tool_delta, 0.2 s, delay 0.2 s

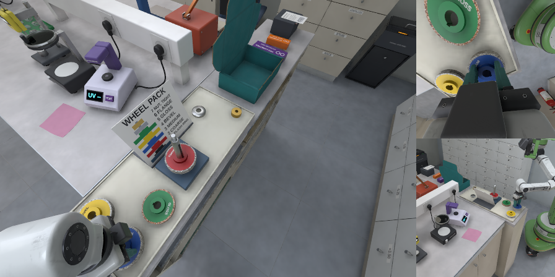R -194 466 -16, 0 100 0, 59 0 -81, 40. Base. Head 8 60. Camera 519, 0 87 50, 100 0 0

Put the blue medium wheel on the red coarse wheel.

R527473440500500479490 B500500500
